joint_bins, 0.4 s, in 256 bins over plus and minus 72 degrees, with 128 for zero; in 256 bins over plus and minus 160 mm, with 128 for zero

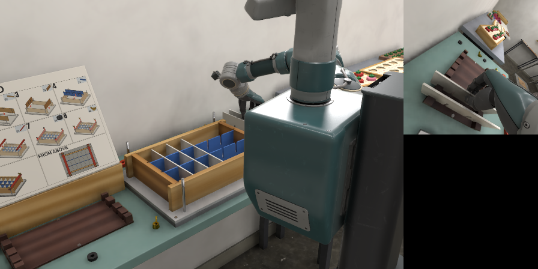R joints 99 60 -120 72 67 -84 116, 545 -533 43, 0 2 -100, -17 -99 -2, 0, tips 15 39 124, 21 53 125, 4 55 125, -10 40 66, -21 39 59. Torso joints 650. Base. Camera -253 630 660, 60 -67 -43, -76 -65 -3

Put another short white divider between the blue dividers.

129 128 128 129 128 127 128 0 128 130 127 128 127 128 128 128 128 128 128 128 128 128 128 128 128 128 128
